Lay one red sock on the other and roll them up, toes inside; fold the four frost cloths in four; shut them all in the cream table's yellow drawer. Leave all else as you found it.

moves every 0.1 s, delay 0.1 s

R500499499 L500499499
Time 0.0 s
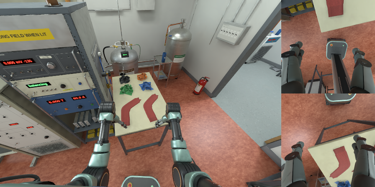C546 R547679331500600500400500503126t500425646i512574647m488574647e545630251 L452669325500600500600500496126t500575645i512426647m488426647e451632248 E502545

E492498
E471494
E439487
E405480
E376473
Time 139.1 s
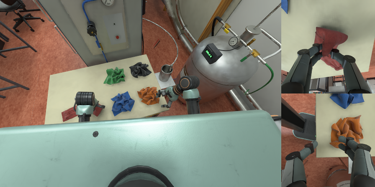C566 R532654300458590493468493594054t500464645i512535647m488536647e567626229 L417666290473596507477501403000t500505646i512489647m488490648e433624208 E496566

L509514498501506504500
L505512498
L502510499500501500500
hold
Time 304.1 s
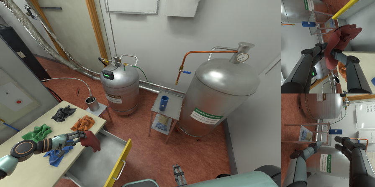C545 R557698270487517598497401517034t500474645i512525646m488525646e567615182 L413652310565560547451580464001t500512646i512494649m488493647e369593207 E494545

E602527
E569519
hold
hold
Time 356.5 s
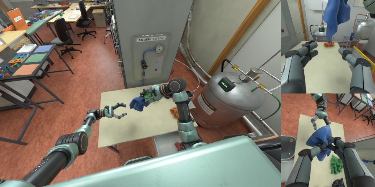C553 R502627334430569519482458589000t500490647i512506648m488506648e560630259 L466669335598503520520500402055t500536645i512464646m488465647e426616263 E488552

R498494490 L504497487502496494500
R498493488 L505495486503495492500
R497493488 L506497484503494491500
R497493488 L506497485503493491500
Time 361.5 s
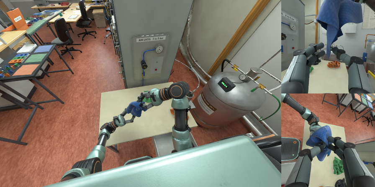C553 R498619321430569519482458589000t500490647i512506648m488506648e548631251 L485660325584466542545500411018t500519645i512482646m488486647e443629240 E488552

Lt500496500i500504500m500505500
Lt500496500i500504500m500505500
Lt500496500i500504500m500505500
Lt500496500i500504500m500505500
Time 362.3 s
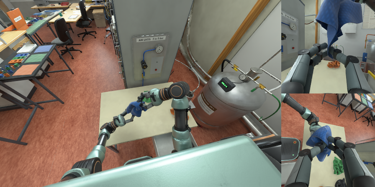C553 R498619321430569519482458589000t500490647i512506648m488506648e548631251 L485660325584466542545500411000t500510645i512491646m488496647e443629240 E488552

Lt500495500i500505500m500504500
Lt500495500i500505500
Lt500494499i500505500
Lt500494497i500504498m500507497
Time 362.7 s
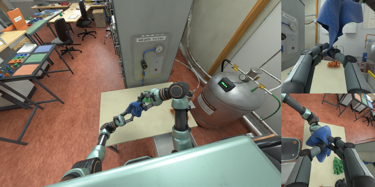C553 R498619321430569519482458589000t500490647i512506648m488506648e548631251 L485660325584466542545500411000t500508647i512495647m488496648e443629240 E488552

Lt500484492i500511494m500515493
Lt500476486i500518490m500521489
Lt500474485i500519490m500522488
Lt500475485
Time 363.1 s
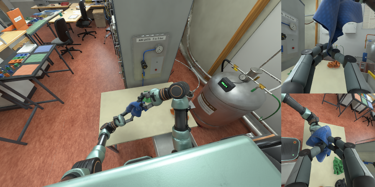C553 R498619321430569519482458589000t500490647i512506648m488506648e548631251 L485660325584466542545500411000t500506646i512497646m488498648e443629240 E488552

hold
hold
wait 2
R504501502500499500500 L496494499499501504500
R509503505499499501500 L492488499497502508500
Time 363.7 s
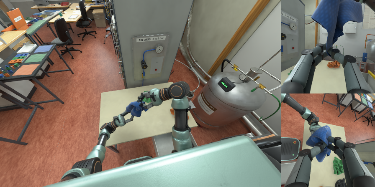C553 R498619321430569519482458589000t500490647i512506648m488506648e548631251 L485660325584466542545500411000t500506646i512497646m488498647e443629240 E488552

R514507508497499502500 L488482498495503512500
R516509510496499502500 L488479498494504515500
R516511511496499502500 L487477499493504516500
R513512511497499502500 L487476501493504516500
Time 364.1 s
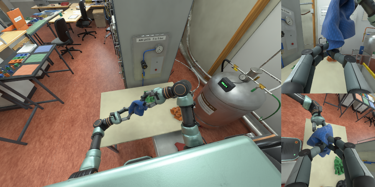C552 R504623325429569515481461590000t500490647i512506648m488506648e563631256 L481654325591485539540501408000t500505645i512497646m488498647e441631231 E488552

R509513509497499503500 L488476501493504516500
R506514507497499503500 L489476501494504516500
R503515506496499502500 L492476501496503516500
R500516505495499502500 L494476501500503517500
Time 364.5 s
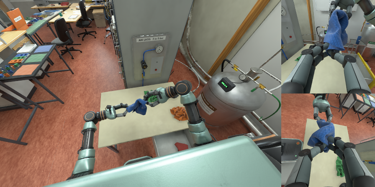C553 R507628329426567510481465592000t500490647i512506648m488506648e575628258 L476645326593510535535501406000t500505645i512497646m488498647e439632227 E488552

R499517505494499503500 L495476501502503517500
R499518505494499503500 L495476502503503517500
R499520505494499502500 L496476503504503517500
R498522504494499502500 L497476502504503517500
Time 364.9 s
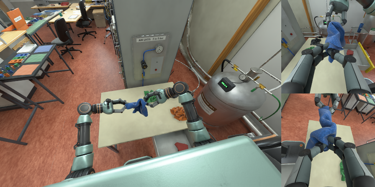C553 R507636331424564503481472594000t500490647i512506648m488506648e574628259 L474636327589532532529512405000t500505645i512497647m488498647e438631230 E488552

R498524503493499503500 L498475502504503517500
R498523503494499503500 L498476502504502517500
R498519502495500502500 L499479502504502514500
R499513501497500501500 L500486501503501510500
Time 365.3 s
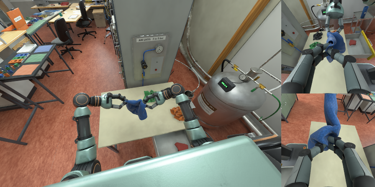C553 R506646333421561496480480596000t500490647i512506648m488506648e572628260 L473627328580551531522523405000t500505645i512497646m488498647e443629237 E488552

R499507500 L500493499501501505500
hold
hold
L499499499
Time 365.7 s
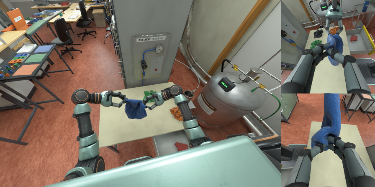C553 R506649333421561495480482596000t500490647i512506648m488506648e570629260 L473625328577555531519526405000t500505645i512498646m488498647e446628241 E488552

hold
hold
hold
hold
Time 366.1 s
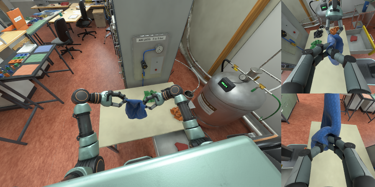C553 R506649333421561495480482596000t500490647i512506648m488506648e570629260 L473625328577555531520526405000t500505645i512498646m488498647e446628241 E488552

hold
hold
R501499499t500528484i500478488
Rt500519489i500486492m500487492
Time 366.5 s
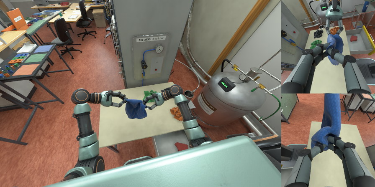C553 R506649333421561495480482596000t500490647i512506648m488506648e570629260 L473625328577555531520526405000t500505645i512498646m488498647e446628241 E488552

R501498499t500497497i500507498m500508498
R501498499t500479499i500520499m500520499
R501498499t500473500i500528500m500527500
R501498499t500476501m500524501
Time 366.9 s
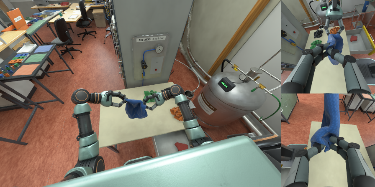C553 R506648333421561495480482596020t500480645i512517646m488517646e571628260 L473625328577555531520526405000t500505645i512498646m488498647e446628241 E488552

R501498499t500489500i500514500m500514500
hold
hold
R500499499
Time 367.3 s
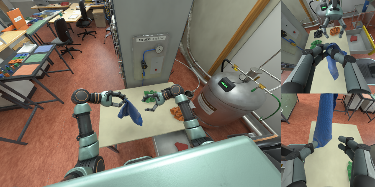C553 R507648334421561495480482596054t500463646i512535647m488535647e571628260 L473625328577555531519526405000t500505645i512498646m488498647e446628241 E488552

hold
hold
hold
hold
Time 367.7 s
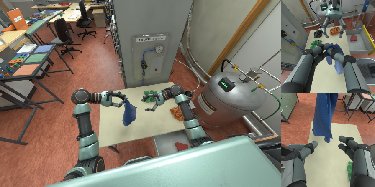C553 R507648334421561495480482596055t500463646i512535647m488535647e572628260 L473625328577555531520526405000t500505645i512498646m488498647e446628241 E488552

hold
hold
hold
hold
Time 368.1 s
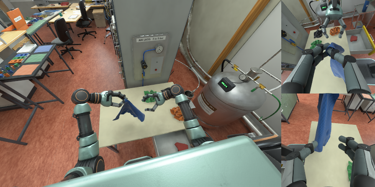C553 R507648334421561495480482596055t500463646i512535647m488535647e571628260 L473625328577555531519526405000t500505645i512498646m488498647e446628241 E488552

hold
hold
hold
hold
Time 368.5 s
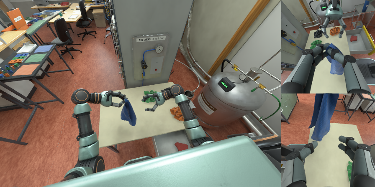C553 R507648334421561495480482596055t500463646i512535647m488535647e572628260 L473625328577555531519526405000t500505645i512498646m488498647e446628241 E488552

hold
hold
hold
hold
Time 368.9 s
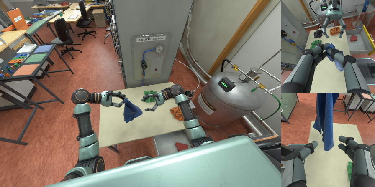C553 R507648334421561495480482596055t500463646i512535647m488535647e571628260 L473625328577555531519526405000t500505645i512497646m488498648e446628241 E488552

hold
hold
hold
hold
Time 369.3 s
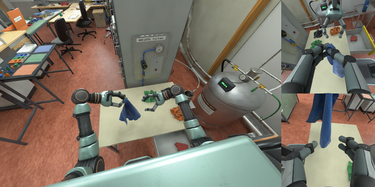C553 R507648334421561495480482596055t500463646i512535647m488535647e571628260 L473625328577555531519526405000t500505645i512498646m488498648e446628241 E488552

hold
hold
hold
hold
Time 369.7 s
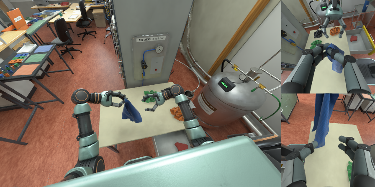C553 R507648334421561495480482596055t500463646i512535647m488535647e571628260 L473625328577555531519526405000t500505645i512498646m488498648e446628241 E488552

hold
hold
hold
hold
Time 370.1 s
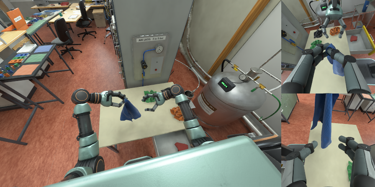C553 R507648334421561495480482596055t500463646i512535647m488535647e571628260 L473625328577555531519526405000t500505645i512498646m488498648e446628241 E488552

hold
hold
hold
hold
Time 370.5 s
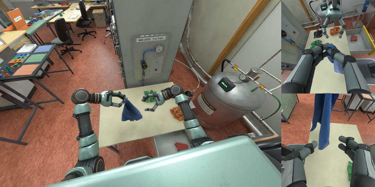C553 R507648334421561495480482596055t500463646i512535647m488535647e571628260 L473625328577555531519526405000t500505645i512498646m488498648e446628241 E488552

hold
hold
hold
hold
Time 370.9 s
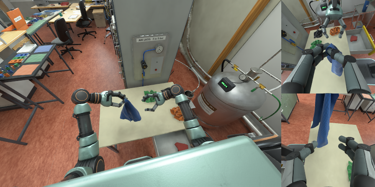C553 R507648334421561495480482596055t500463646i512535647m488535647e571628260 L473625328577555531519526405000t500505645i512498646m488498648e446628241 E488552

hold
hold
hold
hold
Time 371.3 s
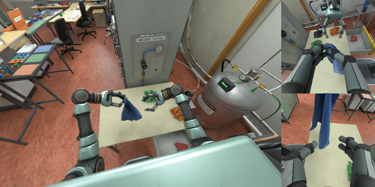C553 R507648334421561495480482596055t500463646i512535647m488535647e571628260 L473625328577555531519526405000t500505645i512498646m488498648e446628241 E488552

hold
hold
hold
hold
